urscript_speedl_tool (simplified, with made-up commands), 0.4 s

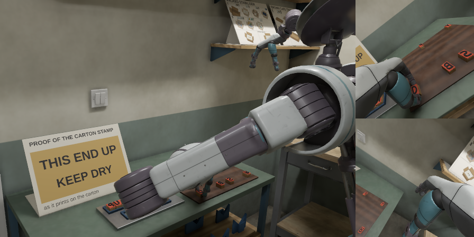R 443 132 1560, 0 100 0, -66 0 75, 119, tips 21 -14 152, 30 130 154, 6 130 155. L 126 645 1203, 0 100 0, 60 0 -80, 17, tips 21 -30 153, 23 -81 155, 9 -54 91. Base. Camera 1500, 1 26 96, 100 -4 0

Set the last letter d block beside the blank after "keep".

right: speedl(in_tool([0.000, 0.000, 0.000, 0.00, 0.00, 0.00]), a=5)
right: rq_move(0)
right: set_thumb([0.000, 0.000, 0.000])
right: set_index([0.000, 0.000, 0.000])
right: set_middle([0.000, 0.000, 0.000])
left: speedl(in_tool([-0.048, -0.006, -0.085, 0.00, 0.00, 0.27]), a=5)
left: rq_move(253)
left: set_thumb([0.000, -0.008, -0.001])
left: set_index([0.000, 0.004, -0.001])
left: set_middle([0.000, 0.000, -0.008])
set_base([0.000, 0.000, 0.000])
